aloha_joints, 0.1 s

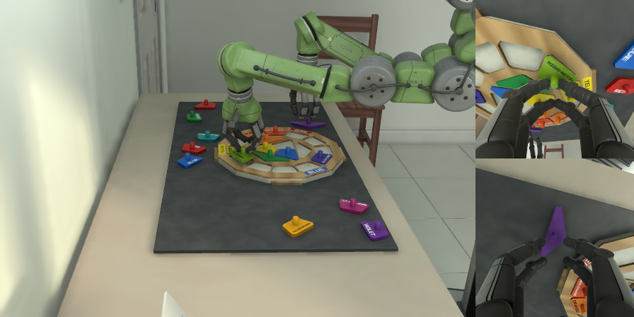R joints -1 -15 67 66 108 162 -7, 481 -191 56, 0 0 -100, -44 90 0, 26, tips 18 -21 147, 18 21 146, -18 21 146, -18 -21 147. L joints -2 24 52 26 153 129 -49, 616 96 64, -5 -32 -95, 99 -15 0, 8, tips 19 11 147, 18 -13 146, -18 -6 145, -18 7 145. Torso joints 648. Base. Camera 430 1423 632, 14 -90 -42, -99 -16 2
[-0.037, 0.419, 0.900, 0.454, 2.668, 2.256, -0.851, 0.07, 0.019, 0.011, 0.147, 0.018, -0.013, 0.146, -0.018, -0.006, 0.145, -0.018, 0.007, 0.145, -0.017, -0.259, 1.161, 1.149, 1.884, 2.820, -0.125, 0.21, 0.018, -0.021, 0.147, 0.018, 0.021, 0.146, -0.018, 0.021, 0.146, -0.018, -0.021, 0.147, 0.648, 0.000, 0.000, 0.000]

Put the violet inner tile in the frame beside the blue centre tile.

[-0.040, 0.429, 0.875, 0.453, 2.680, 2.235, -0.848, 0.00, 0.019, 0.005, 0.144, 0.018, -0.003, 0.143, -0.018, -0.002, 0.143, -0.018, 0.002, 0.143, -0.016, -0.242, 1.100, 1.184, 1.910, 2.792, -0.102, 0.21, 0.018, -0.021, 0.147, 0.018, 0.022, 0.146, -0.018, 0.021, 0.146, -0.018, -0.022, 0.147, 0.648, 0.000, 0.000, 0.000]
